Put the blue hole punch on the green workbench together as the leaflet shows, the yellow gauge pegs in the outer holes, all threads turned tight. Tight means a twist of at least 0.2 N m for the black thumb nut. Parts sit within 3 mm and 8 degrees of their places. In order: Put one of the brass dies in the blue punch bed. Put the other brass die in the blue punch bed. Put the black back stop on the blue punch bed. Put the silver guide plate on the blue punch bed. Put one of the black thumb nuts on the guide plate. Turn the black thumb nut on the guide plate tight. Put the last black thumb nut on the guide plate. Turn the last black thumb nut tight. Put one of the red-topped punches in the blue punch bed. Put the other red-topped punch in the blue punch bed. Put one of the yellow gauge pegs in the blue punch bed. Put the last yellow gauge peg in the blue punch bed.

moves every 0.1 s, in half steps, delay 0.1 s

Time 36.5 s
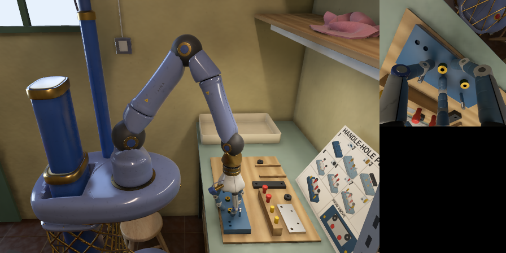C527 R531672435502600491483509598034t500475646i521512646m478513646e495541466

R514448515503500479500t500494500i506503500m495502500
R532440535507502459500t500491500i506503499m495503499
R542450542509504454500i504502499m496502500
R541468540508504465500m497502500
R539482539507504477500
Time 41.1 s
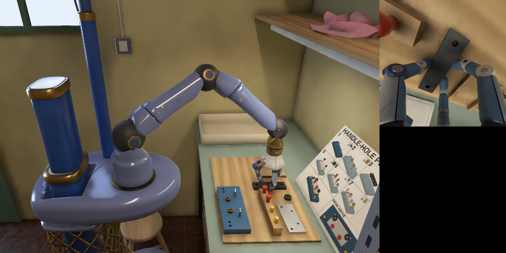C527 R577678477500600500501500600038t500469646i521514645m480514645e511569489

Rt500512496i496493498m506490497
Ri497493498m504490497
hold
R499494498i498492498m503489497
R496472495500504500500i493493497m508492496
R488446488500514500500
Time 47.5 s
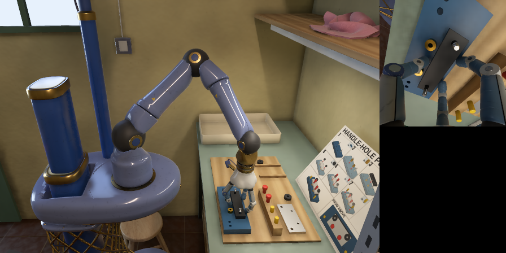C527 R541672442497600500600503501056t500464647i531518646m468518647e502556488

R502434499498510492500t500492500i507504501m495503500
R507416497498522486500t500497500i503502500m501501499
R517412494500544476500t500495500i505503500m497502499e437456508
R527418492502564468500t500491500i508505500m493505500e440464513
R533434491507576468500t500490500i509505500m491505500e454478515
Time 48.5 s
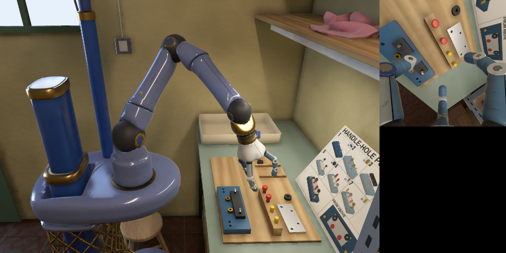C527 R555641438534594495544480412086t500449647i544525647m455526646e484545494

R543500488534590488500e536534511
R543508488536590492500e544538508
R545516487537592498500e550546503
R545522487537590504500e556552497
R542530486533590509500e561558493
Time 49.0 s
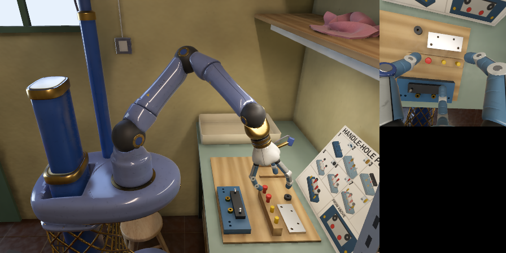C527 R567642435535593495459510409086t500449647i544525647m455526646e495555497

R540540487531588514500e564562485
R541552489527586520500e567572477
R539564488523582525500e569580467
R535580490517574527500e565586460
R529592491512562525500e558588455
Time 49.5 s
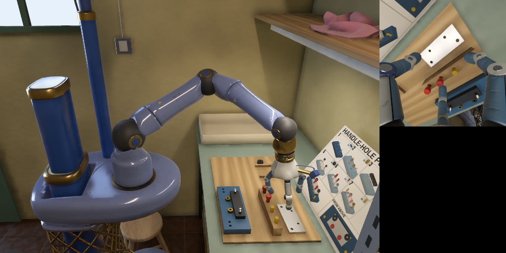C527 R578657432514599498405513471087t500449647i544525647m455526646e513574491

R517584494507538519500
R507566497503518510500
R502536499502506504500
hold
hold
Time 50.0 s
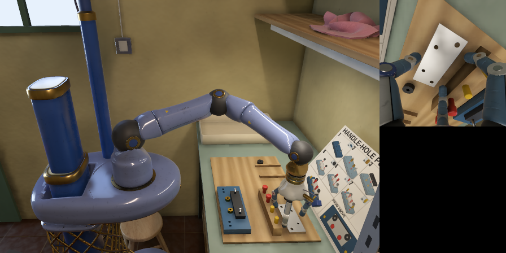C527 R581674431500600501400500497086t500449647i544525647m455526646e523591483

hold
R502516504497500499500
R504528505
R508520503
R508506498
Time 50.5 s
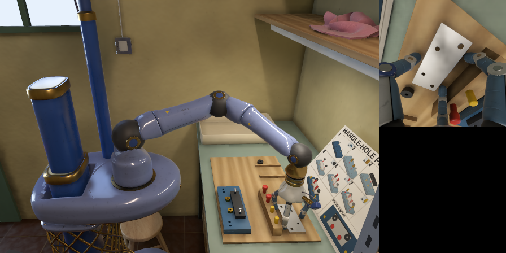C527 R582677431501600500400501496086t500449647i544526647m455525646e523592483

R506502499
R507502501
Ri501498500
R504500500i501497500
Rt500503500i499496500
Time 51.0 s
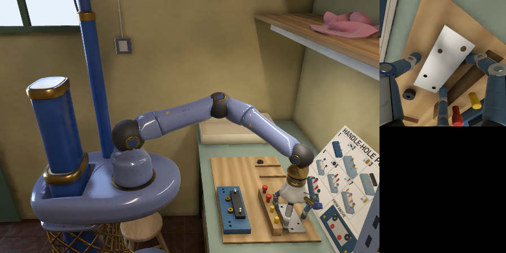C527 R583677431501600499400501497088t500449647i544528646m455527646e523593482

Rt500505500i496496500
Rt500505500m500499500
Rt500505500i500499500
Rt500505500
Rt500505500
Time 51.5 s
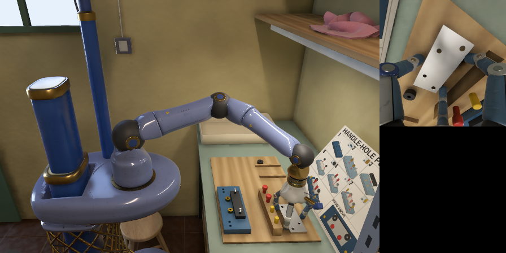C527 R584677431501600499400501496083t500455647i544526646m455527646e523593482

Rt500505500
Rt500503499i495496500m505497500
Rt500506499i491493500m509494500
Rt500509498i487491499m513492499
Rm510493499
R500502500t500512497i489492498m509492498
Rm505492499
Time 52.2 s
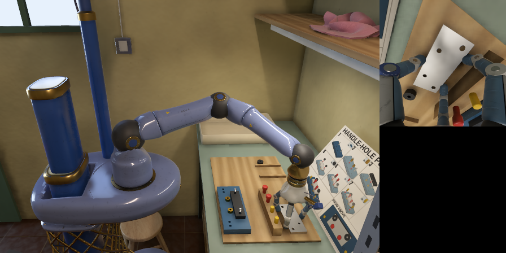C527 R584677431501600499400501496074t500457647i539525646m462525646e523593482

Rt500511498i492491499
hold
Ri494491499m504491499
R500500500
R500498500
R500496500i495490499m503490499
R500494500i492493499m508493499
R500492500
R500484500
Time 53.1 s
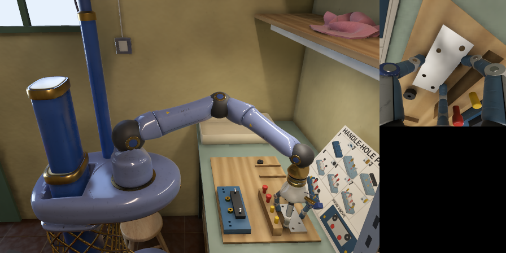C527 R584677431501600499400501496072t500457647i537524646m462523646e523593482

R496462502500494500500
R490436503500482500500e488470512
R476416505498454501500i496492499m504493499e480452518
R463410506498426501500
R454420511501408502500
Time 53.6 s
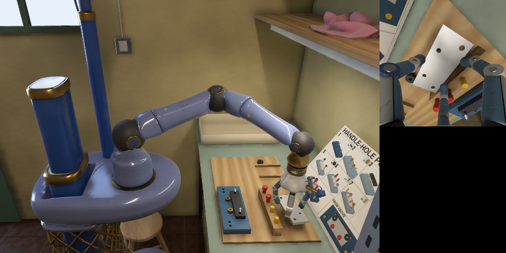C527 R581664432501600499402501479070t500457647i535524646m465524646e521586485

R448434512499402503500
R448448512499400503500e460438514
R448460512499398503500i496491499m503492499e461444512
R448468512500398504500e459444506
R448474512500398504500e455442499
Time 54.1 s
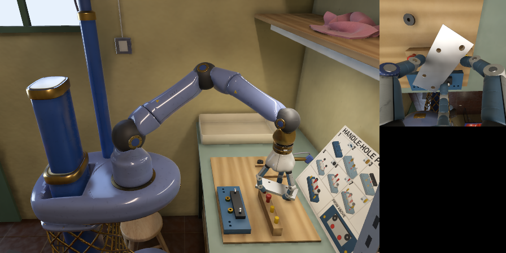C527 R567648435501600499457500410070t500457647i535524646m465524646e509566489

R449480513501398502500e454442496
R449486513501398502500
R446494512502398504500
R448502512502398504500
R448510512501398502500i497491499m503491499e457456479
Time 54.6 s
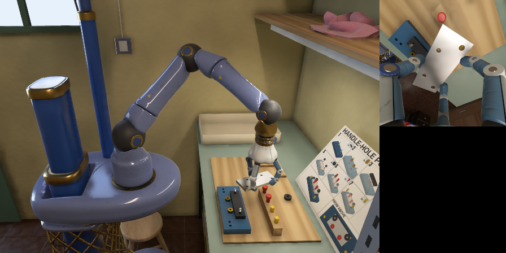C527 R553644439499600500550500413070t500456647i535524646m464524646e496550487

R449520513501400502500
R451540513501404502500
R456558510501414502500
R470564508501442502500
R485558505501470502500
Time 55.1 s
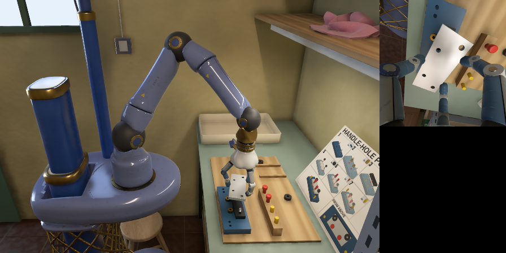C527 R540651442499600499598501479070t500456647i535523646m464523646e488541480

R495534503500488500500i498491499m502492499
R498510501
hold
Ri494494499m506494499
hold
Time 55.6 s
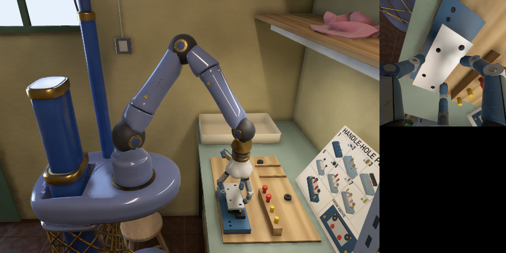C527 R537662443498600499600502501070t500456647i535523646m464523646e492543479

hold
R502502499502500499500
R502506499504500498500
R501508497
R500508500502498499500e508506503
R500510500
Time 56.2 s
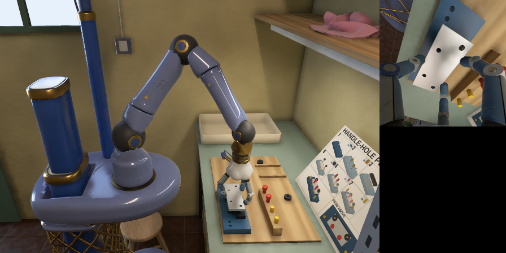C527 R538663442499600500600501501069t500456647i534524646m465524646e493543477

R500510500500500500500
R500506500
hold
hold
R499498498499500498500
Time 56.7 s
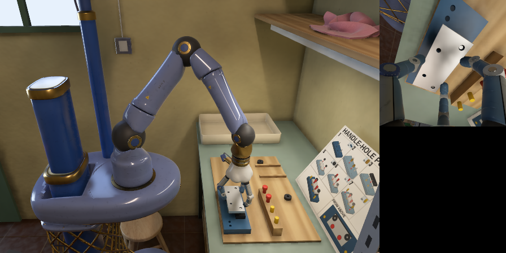C527 R538665442499600501600501501069t500456647i534524646m465524646e494544478

R497500499
R498504501
R500508500
R500508500
R500506500
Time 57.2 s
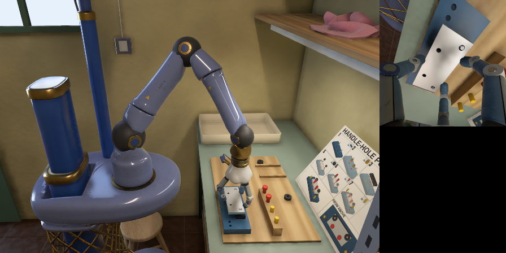C527 R538667442500600500600500501069t500456647i534524646m465524646e495545478

hold
R500500500
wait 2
R500502500
R500506500
hold
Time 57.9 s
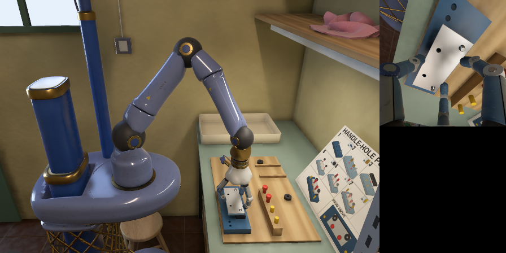C527 R538668442500600500600500501069t500456647i534524646m465524646e496545478

R499502498t500509499i496494499m503495499
Rt500503500i499498500m501498500
Rt500499500i501500500m499500500
Rt500499500i501501500m499501500
Rt500499500i502501500m498501500
Rt500498500i503501500m497501500
Rt500495500i506503500m494502500
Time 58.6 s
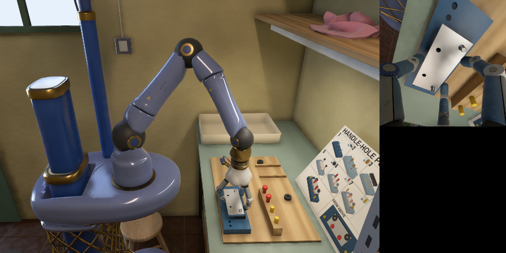C527 R538669442500600500600500501072t500454647i535525647m464525646e496546478

Ri506501500m494501500
Rt500498499i505500500m495500500
Ri503499500
Ri502499500
hold
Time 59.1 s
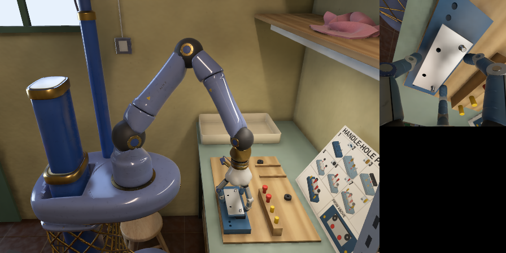C527 R538668442500600500600500501084t500450646i543525647m457526646e496546478

hold
R501480502500500496500t500505500i496497500m504497500
R502460508501498488500t500508500i493496500m506495500
R510452526506494471500t500512500i490494500m510493500
R522456545511492457500t500512500i490494500m510494500
R522470547508492461500t500511500i490494500m510494500
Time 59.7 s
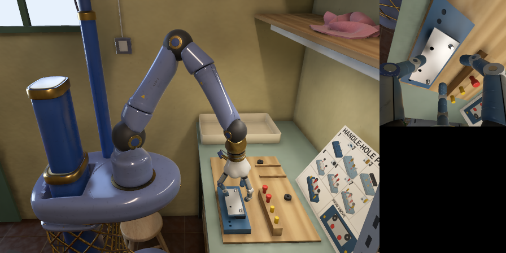C527 R540661447516599504599484504065t500460646i535520647m464520647e488539474

R521484543503492470500t500511500i489494500m510494500
R521490543503492474500t500502500i497498499m503498499
R520490542504492476500t500505499i493496498m508496498
R522490542504492476500t500503500i497498500m503499500
R528494558500490478500t500502500i497498500m503499500e500504522
